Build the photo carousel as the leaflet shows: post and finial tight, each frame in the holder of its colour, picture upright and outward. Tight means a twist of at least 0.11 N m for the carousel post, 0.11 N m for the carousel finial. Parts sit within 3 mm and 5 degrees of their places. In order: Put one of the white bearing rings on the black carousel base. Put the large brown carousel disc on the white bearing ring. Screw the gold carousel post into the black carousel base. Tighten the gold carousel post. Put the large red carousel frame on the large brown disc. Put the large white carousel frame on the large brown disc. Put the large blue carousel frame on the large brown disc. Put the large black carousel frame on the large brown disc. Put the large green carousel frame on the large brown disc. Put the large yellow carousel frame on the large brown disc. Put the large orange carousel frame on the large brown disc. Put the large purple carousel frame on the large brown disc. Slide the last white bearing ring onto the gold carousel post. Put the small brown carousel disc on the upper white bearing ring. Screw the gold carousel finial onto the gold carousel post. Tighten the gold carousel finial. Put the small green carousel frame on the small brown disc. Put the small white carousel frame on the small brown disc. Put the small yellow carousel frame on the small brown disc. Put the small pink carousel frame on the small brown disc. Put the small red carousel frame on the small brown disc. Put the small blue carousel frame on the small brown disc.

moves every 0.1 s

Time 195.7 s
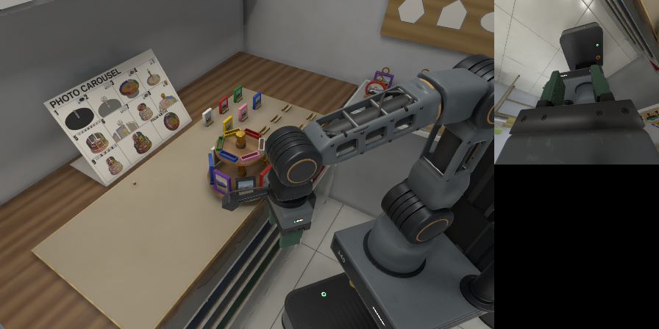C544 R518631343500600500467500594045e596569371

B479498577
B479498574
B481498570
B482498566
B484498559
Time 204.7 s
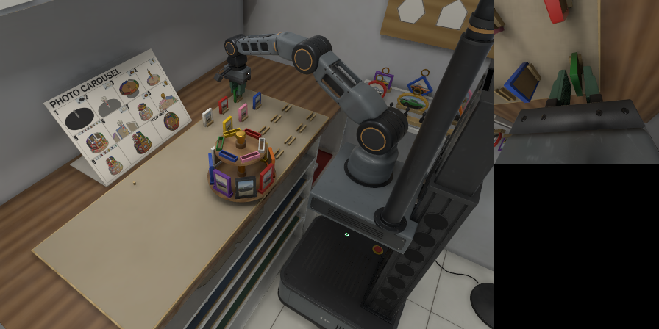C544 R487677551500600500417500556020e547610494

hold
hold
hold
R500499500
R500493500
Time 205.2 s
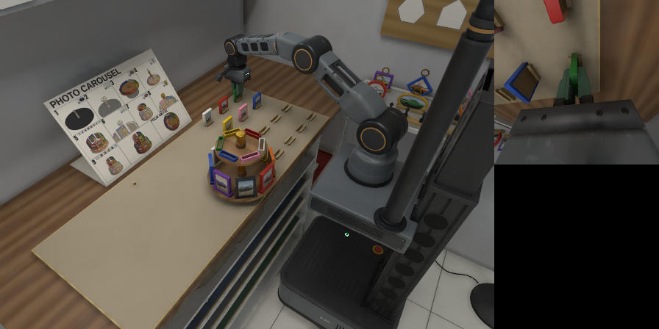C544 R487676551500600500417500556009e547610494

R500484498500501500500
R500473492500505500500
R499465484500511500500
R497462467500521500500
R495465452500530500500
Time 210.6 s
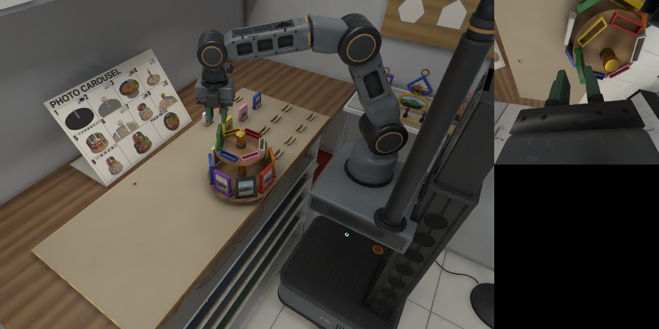C544 R477630440499600500599501490027e561578444

R490509544500508500500
R488518552500510500500
R488524555501511500500
R488527557501511500500
R488529557500511500500
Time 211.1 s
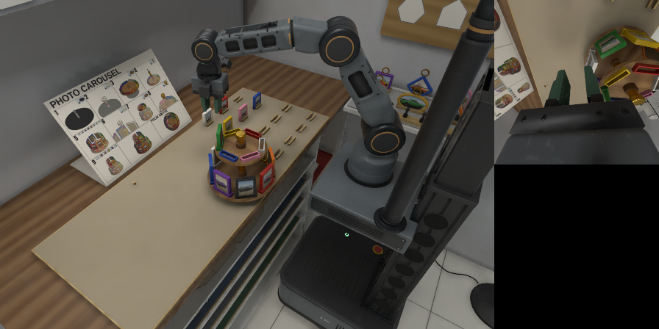C544 R470640467500600500596500472027e554582452

R488529557500511500500
R487528556501511500500
R487529556501511500500
R488529556500511500500
R488530555500510500500
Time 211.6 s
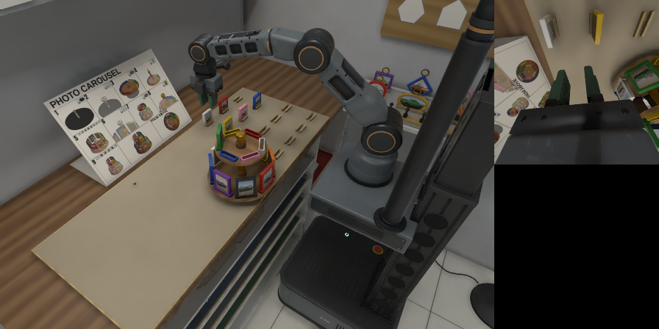C544 R463655496500600499588499453027e543595465

R490529546501509501500
R492529536501507501500
R495524520
R498520509500502500500
R499510502
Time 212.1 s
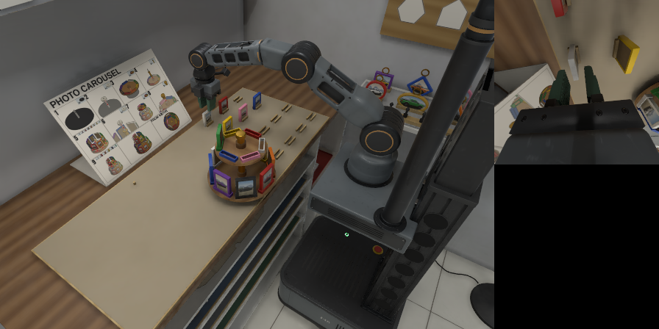C544 R460668509500600500584500446027e536607474

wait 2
R500500500
hold
R500501500
R499505501500501500500
R498510501500502500500
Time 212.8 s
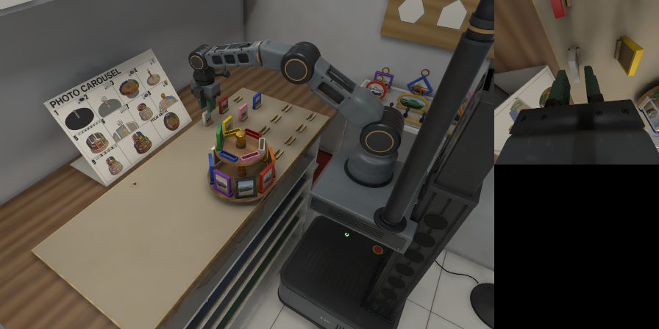C544 R460669509500600500584500445027e536607474

R498515502500502500500
R499517501500502500500
R499515500
R500511500500500500473
R500506500
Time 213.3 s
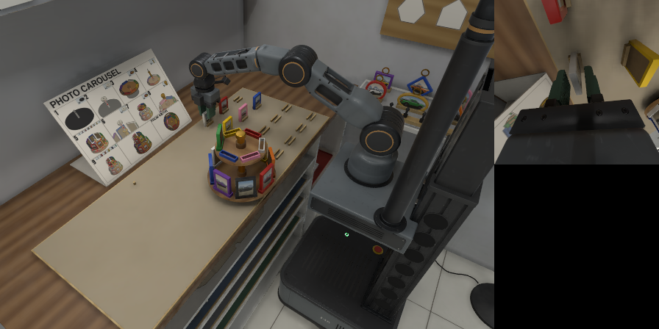C544 R459676510500600500583500443027e534610475

hold
hold
hold
hold
hold
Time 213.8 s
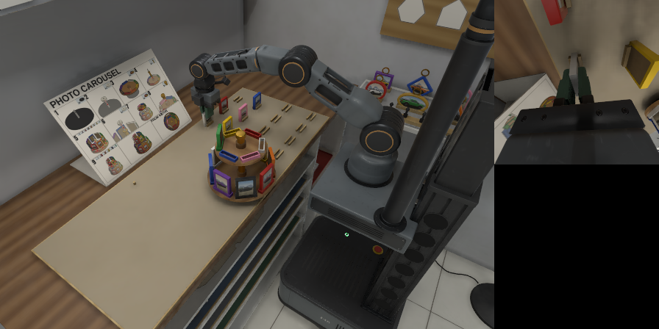C544 R459676510500600500583500444009e534610475

hold
R500498500
R500492500
R501484498
R504472493500499500500
R509466485501498500500
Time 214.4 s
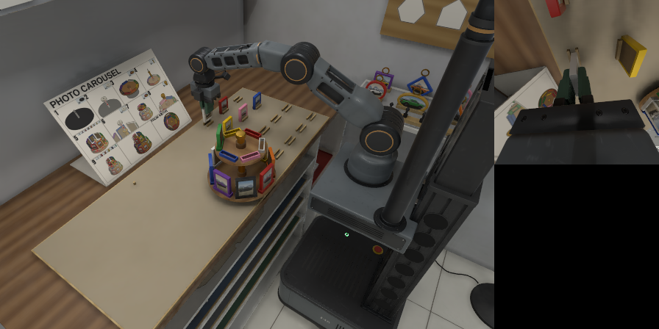C544 R460668508500600500583500445009e536608474

R517465472500495500500
R524466460500492500500
R529465453500490500500
R530466451500490499500
R530466450499490499500
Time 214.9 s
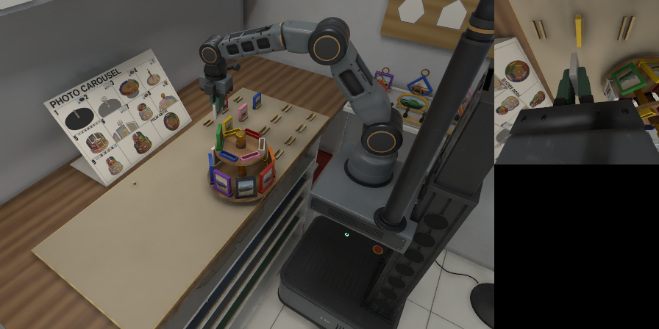C544 R474651486500600501591501458009e551586462

R530467450499490499500
R530467451499491499500
R530467451500490499500
R530468450500490500500
R531470448499490500500
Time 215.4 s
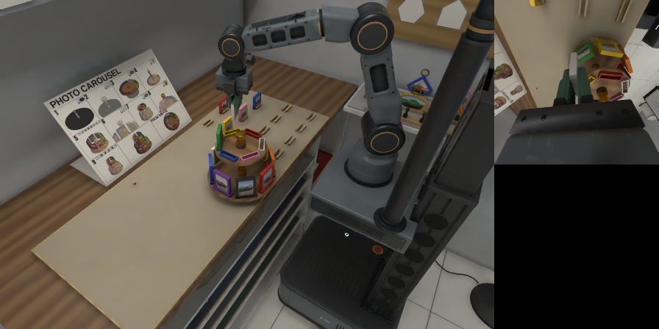C544 R490634461499600501597501474009e571574450

R531473447499490499500
R531477448500489499500
R529486451500490499500
R527496455499491500500
R520511466499493499500
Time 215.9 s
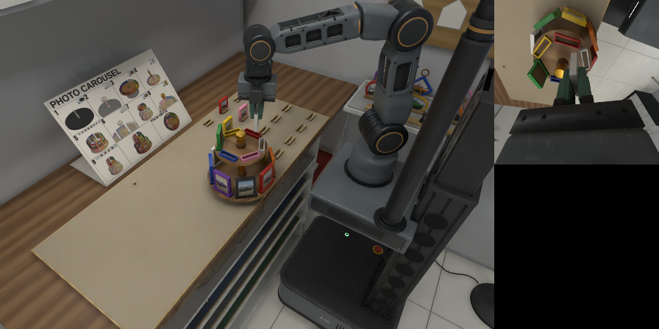C544 R505627436499600501600501491009e588570445

R513522478499496499500
R506525489
R502519497500499500500
R500511500
hold
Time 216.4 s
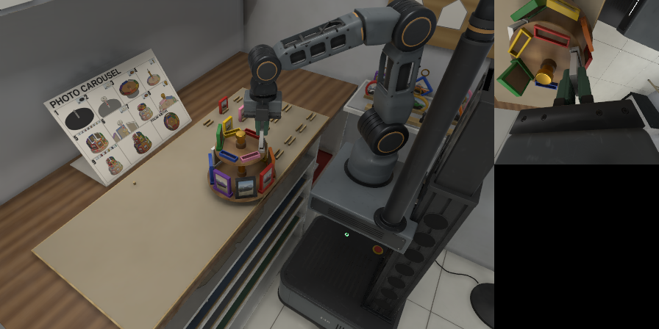C544 R508636433500600501600500494009e589570445

hold
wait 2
R500501500
R501503500
R501504500
R500505500
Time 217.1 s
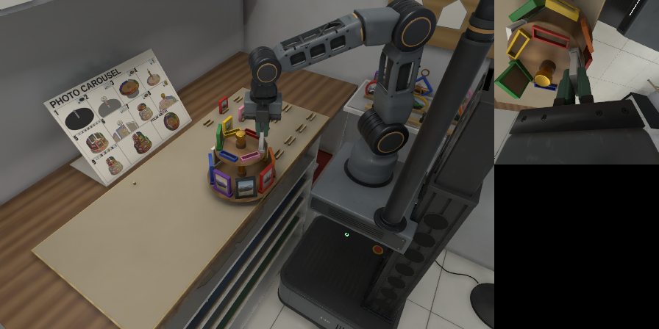C544 R508638432500600501600500494009e589570445

R500506500
R500506500
R500505500
R500504500
hold
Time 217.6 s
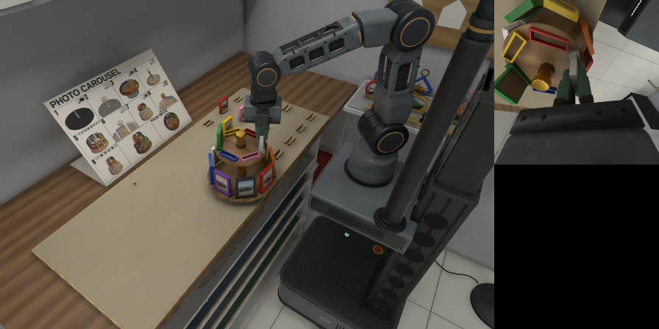C544 R508640432500600501600500494009e588570445

hold
R500500500500500500518
hold
hold
hold
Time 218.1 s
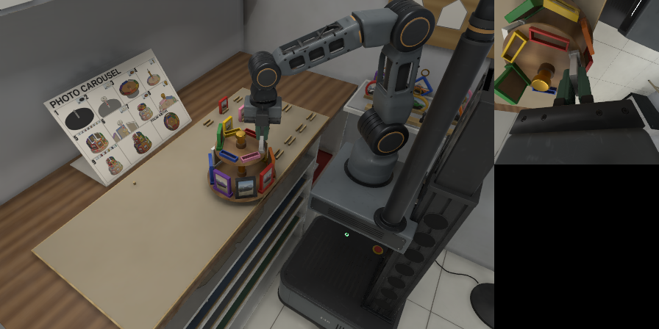C544 R508640432500600501600500494011e588570445

hold
hold
hold
R500495500
R500488500
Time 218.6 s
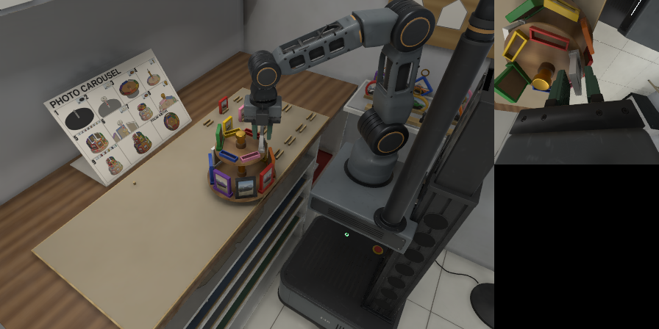C544 R508639432500600501600500494027e588570445

R499479503
R497473507500501500500
R492478518500504500500
R487491530500507500500
R482507542500510500500
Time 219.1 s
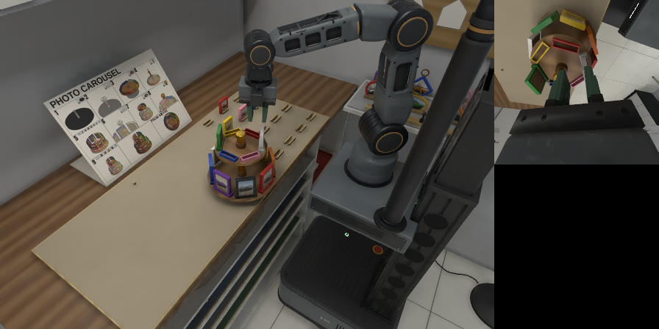C544 R504630441500600500599500487027e588570445

R478518551500511500500
R477527555500512500500
R476532556500512500500
R477534555501512500500
R477534555501512501500
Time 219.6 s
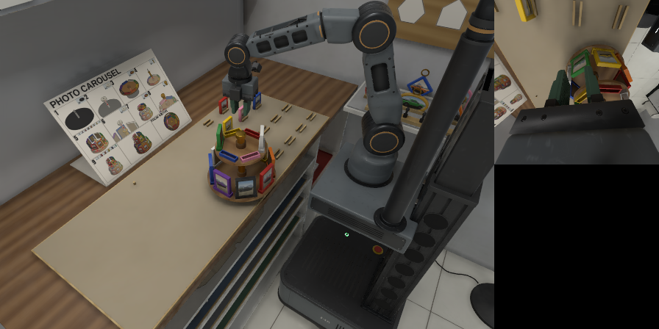C544 R491645469501600500594499466027e573573451

R477534555501513501500
R477534555500513501500
R479535551500511500500
R482535543501509500500
R487531530501507501500
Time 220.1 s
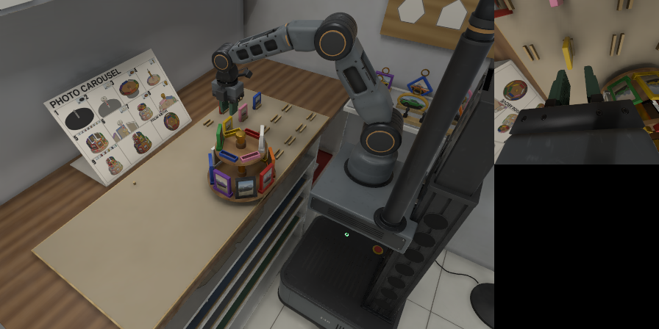C544 R480662494500600500586499448027e555584463

R493525516501504501500
R498516506
R500508501
hold
hold
hold
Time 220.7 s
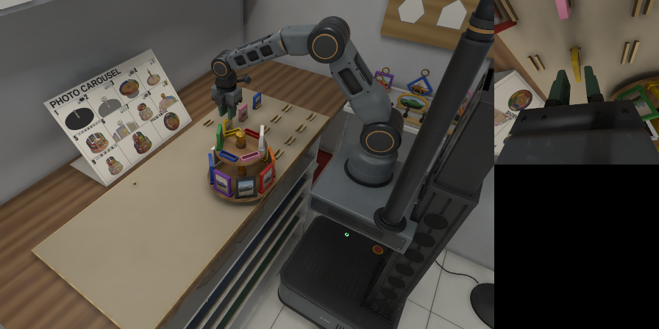C544 R479668497500600500585500447027e551587466

R499504499500501500500
R499510499
R499516499500501500500
R499518499500501500500
R500515499
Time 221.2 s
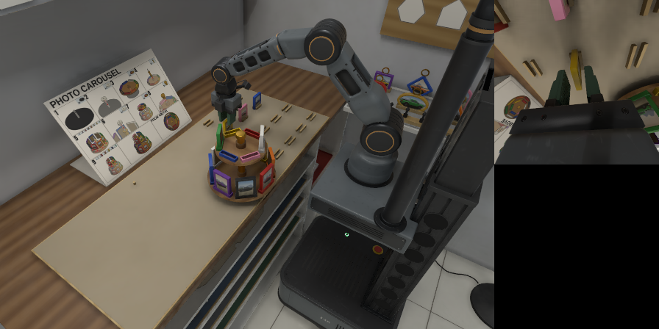C544 R479674496500600500584500445027e549589466

R500511500500500500473
R500506500
hold
hold
hold
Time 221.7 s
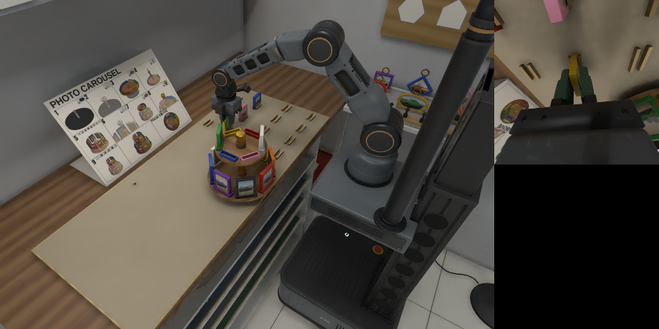C544 R479677496500600500584500445010e548590466

hold
hold
hold
R500499501
R500493500
R500486499500499500500
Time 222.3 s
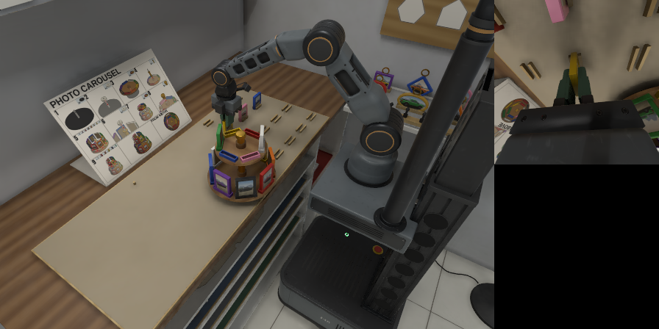C544 R479675496500600500584500445009e549589466

R501476495500493500500
R501470490500485500500
R502469482500473500500
R503473476500464500500
R504476471500458500500
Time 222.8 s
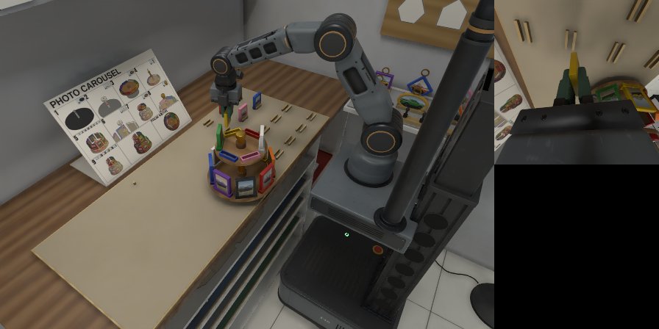C544 R480661488500600500599500485009e554584462

R504476470500455500500
R504477470500454499500
R503477470500454499500
R503478470500455500500
R504477469500454500500
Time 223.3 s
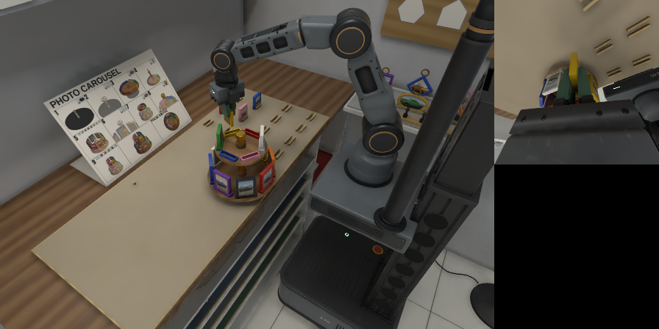C544 R482649472499600501578500563009e561578454

R504477470500455500500
R503477470500454500500
R504477469499454499500
R504477469500454499500
R503478471500456500500
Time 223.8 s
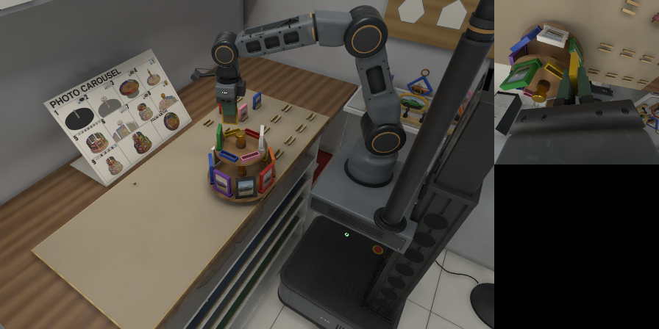C544 R484637456500600501506499600009e567575449

R503480473500458500500
R503489477500464500500
R502498481500472500500
R502507488499482500500
R501512494499491500500
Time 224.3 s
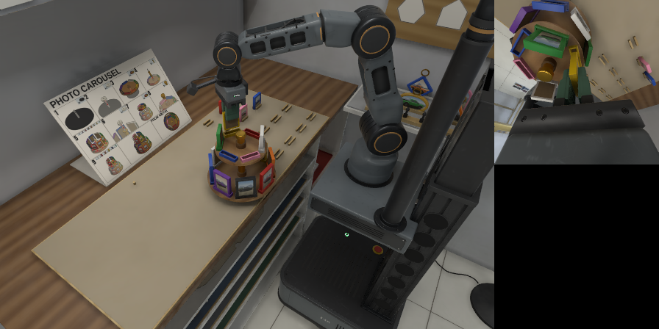C544 R486635447500600500457500590009e570574446

R500509498
R500503500500499500500
hold
hold
hold
R501501501
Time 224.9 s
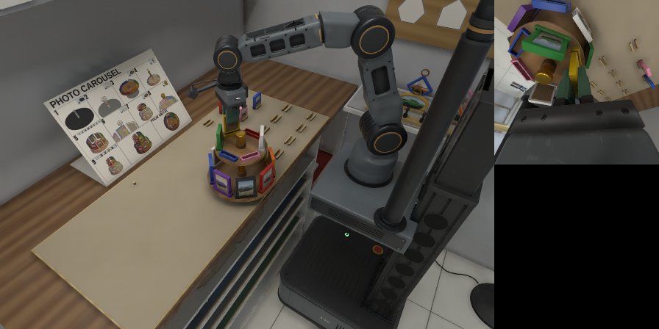C544 R486636446500600500455500589009e569574446

R502502502
R501504501
R500505500
R500506500
R500506500
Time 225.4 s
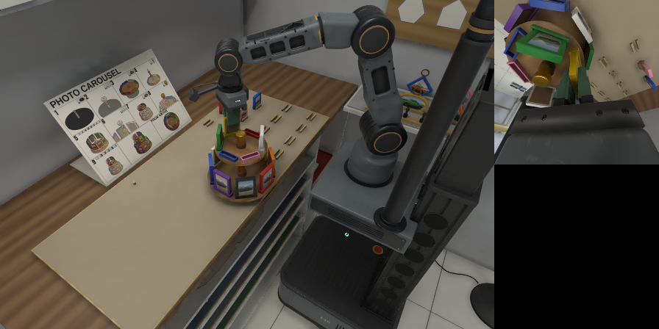C544 R486639447500600500455500589009e569574446

R501506500
R500506500
hold
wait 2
R500500500500500500518
hold
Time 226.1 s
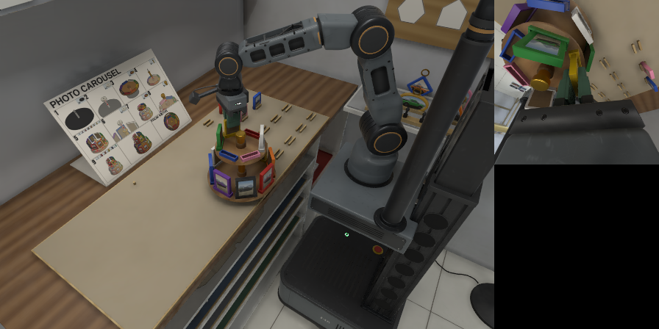C544 R486640447500600500455500589009e569574446

hold
hold
hold
hold
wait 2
R500496501
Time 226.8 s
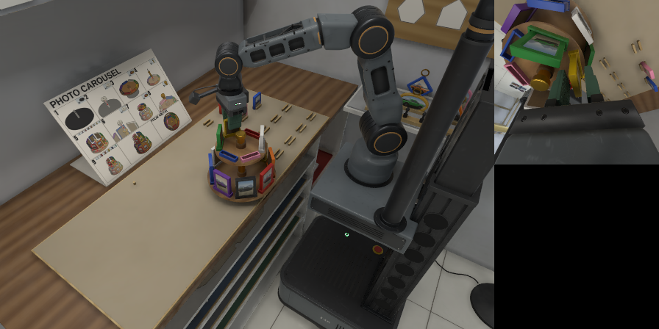C544 R486641447500600500455500589027e569574446

R500490501
R500482502
R501475503
R501476511500498500500
R502485521500495500500
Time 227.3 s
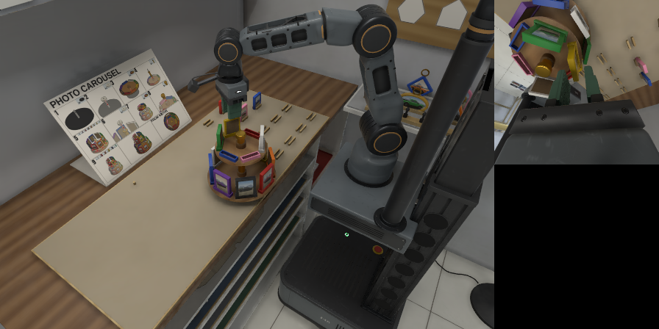C544 R487631449500600500454500589027e571574447

R503499533500493500500
R504511543500491500500
R505520551501489500500
R506527554501488500500
R506529554500488500500
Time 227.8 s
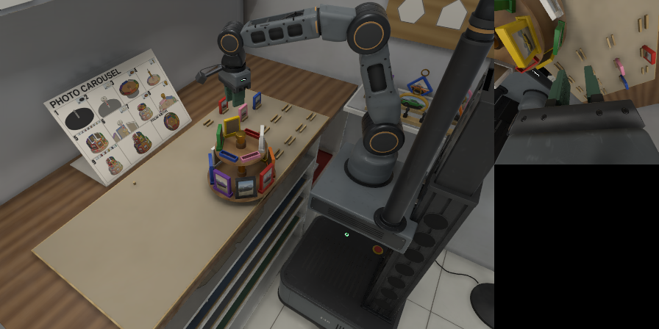C544 R488637471500600500440500580027e570575452

R506529555500488500500
R505529556501489500500
R506530555501489500500
R506530554501488500500
R505530555501488500500
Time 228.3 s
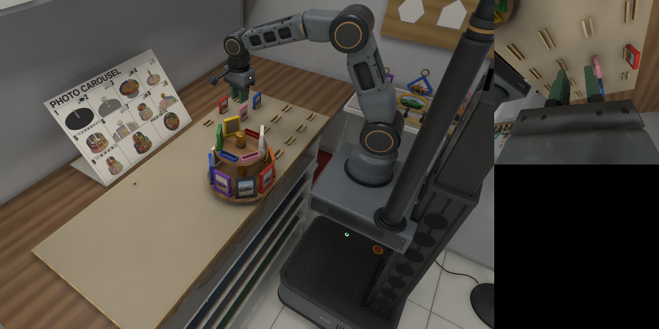C544 R491652499500600500424501565027e563579463

R505529549501489501500
R504530540501491501500
R503527527501494500500
R501522514
R500515505500499500500
